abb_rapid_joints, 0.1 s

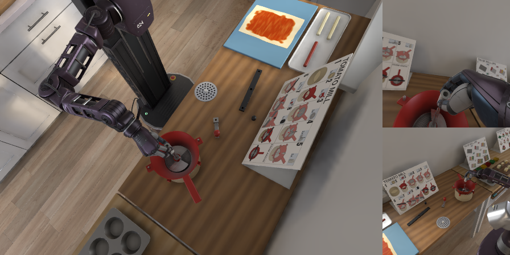R joints 73 83 -67 98 65 -43 60, 551 -420 205, 42 28 -86, 84 -48 25, 12, tips 13 27 104, 20 50 105, 5 53 105, -8 35 47, -18 34 43. Torso joints 658. Base. Camera 815 -501 883, -32 24 -92, 83 54 -14
MoveAbsJ [72.9,83.3,-66.9,97.9,65.1,-42.8,59.5], vmax, fine, tool0;
g_MoveTo 12.3;
Set_thumb [13.2,26.6,104.2];
Set_index [20.0,50.4,105.2];
Set_middle [4.7,52.5,105.1];
Set_ring [-8.2,35.5,47.0];
Set_little [-18.3,34.4,43.1];
Set_torso [658.3];
Set_base [0.0,0.0,0.0];

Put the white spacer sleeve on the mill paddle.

MoveAbsJ [72.3,83.2,-67.3,99.7,60.1,-43.4,62.1], vmax, fine, tool0;
g_MoveTo 0.2;
Set_thumb [13.2,42.6,99.2];
Set_index [19.0,42.4,102.2];
Set_middle [4.5,43.7,101.3];
Set_ring [-8.3,35.6,46.7];
Set_little [-18.3,35.3,43.0];
Set_base [0.1,0.1,0.0];
